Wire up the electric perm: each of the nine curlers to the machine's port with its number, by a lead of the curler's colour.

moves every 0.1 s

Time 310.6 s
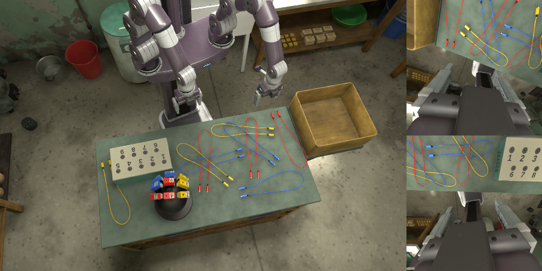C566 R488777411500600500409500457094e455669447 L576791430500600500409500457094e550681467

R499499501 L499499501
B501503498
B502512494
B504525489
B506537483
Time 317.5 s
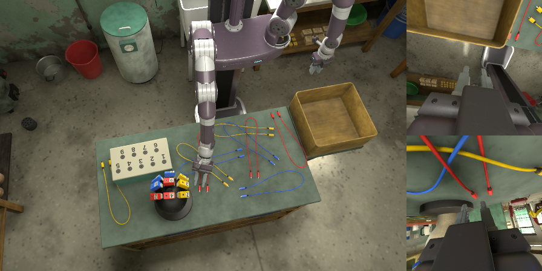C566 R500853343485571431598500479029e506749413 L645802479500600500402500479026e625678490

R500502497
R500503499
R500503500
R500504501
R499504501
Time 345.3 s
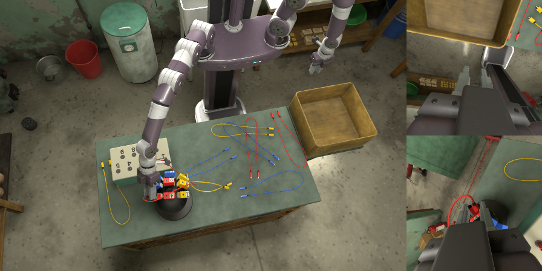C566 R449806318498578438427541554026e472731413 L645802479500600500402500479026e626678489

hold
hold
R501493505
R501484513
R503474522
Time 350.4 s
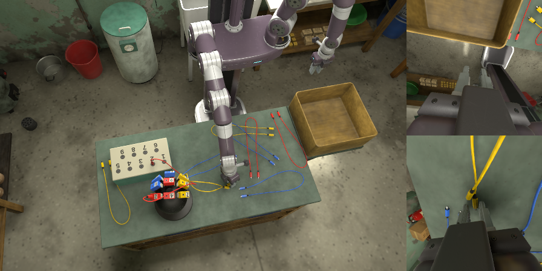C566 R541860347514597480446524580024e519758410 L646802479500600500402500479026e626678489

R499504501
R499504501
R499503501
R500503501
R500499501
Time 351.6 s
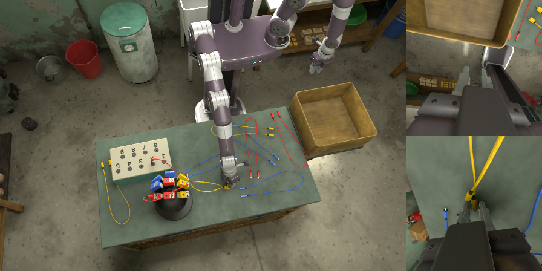C566 R541862348514597480446524580020e519760410 L646802479500600500402500479026e626678489

hold
R499501502
hold
hold
hold
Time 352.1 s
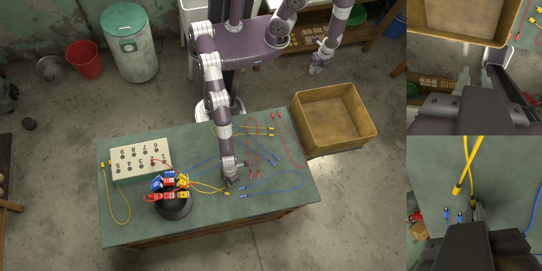C566 R541862347514597480446524580010e519760410 L646802479500600500402500479026e626678489

hold
R501495505500502500500
R503490509500504500500
R506488513500506500500
R508491518500508500500
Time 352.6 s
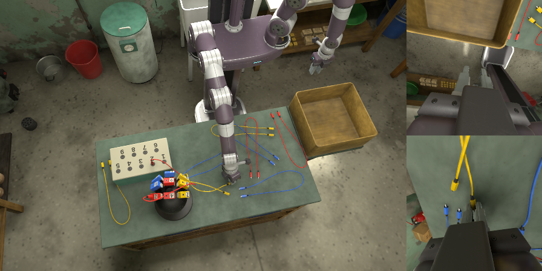C566 R542859350513597479450525583010e521753410 L645802479500600500402500479026e626678489

R510493522500510500500
R512496524501511500500
R512498525501512500500
R512500525500512500500
R511502522500511500500
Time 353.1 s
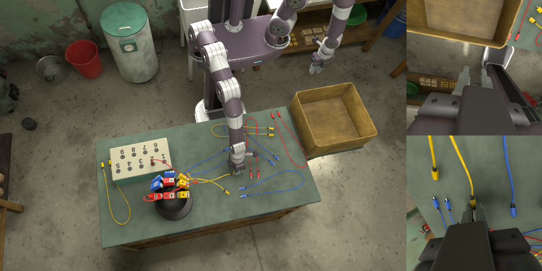C566 R549857363508597477468525592010e529743413 L646802479500600500402500479026e626678489

R509505519500510500500
R506508514500507500500
R504509510500505500520
R501506506
hold
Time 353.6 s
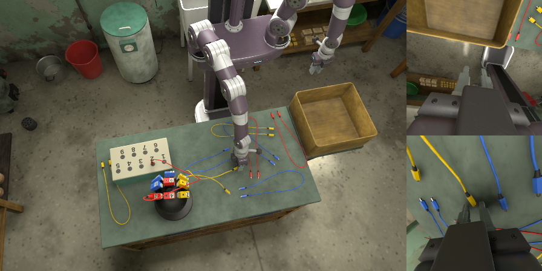C566 R552861369505597476479524595030e534745415 L646802479500600500402500479026e626678489

hold
hold
hold
R499497501
R499491501
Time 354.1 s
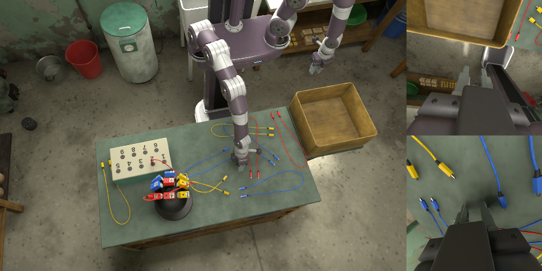C566 R552861369505597476479524595030e533744415 L646802479500600500402500479026e626678489

R499486501
R499481501
R499479501
R499486501
hold
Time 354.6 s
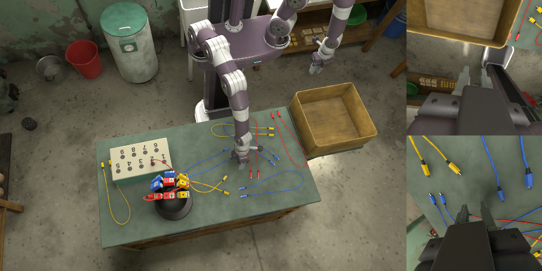C566 R552852369505597476479524595030e533736416 L646802479500600500402500479026e626678489

hold
hold
R497488503500500499496
R494476506
R488467510500495501500
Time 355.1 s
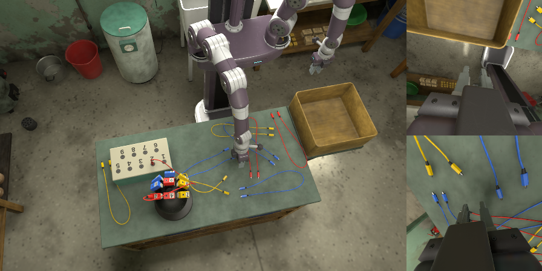C566 R551848370506597476479525595026e532731417 L646802479500600500402500479026e626678489

R482463516501489502500
R476461521502485502500
R472463523502484503500
R471468524502484503500
R471471525503485503500
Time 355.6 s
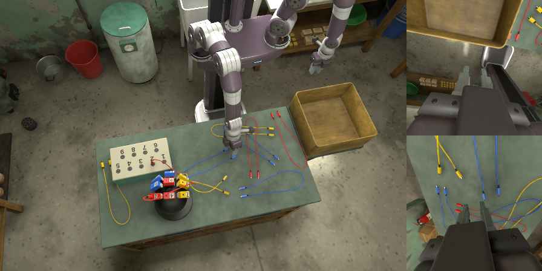C566 R539828380508598479455522587026e524709421 L646802479500600500402500479026e626678489

R470474525503485502500
R468476526502484502500
R465477529502483503500
R460477533502482503500
R455477538503479503500
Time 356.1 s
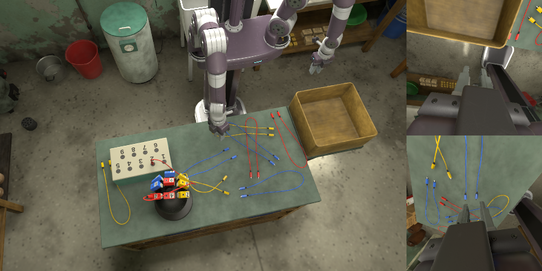C566 R521815394509598484430517570026e511694432 L646802479500600500402500479026e626678489

R452479541503477504500
R450481542503477504500
R449483543503476504500
R448487544503475505500
R448490544503475505500
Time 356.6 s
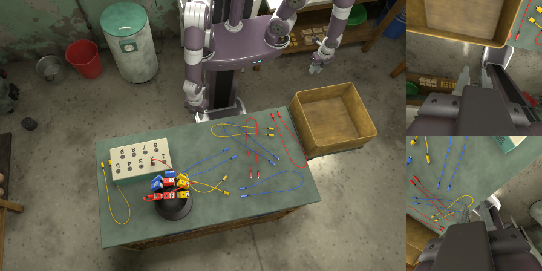C566 R495805415508599492406510534026e495684450 L645802479500600500402500479026e626678489

R449492543504475505500
R450495542504474505500
R454499538503475505500
R461501533503477505500
R471503525503483504500
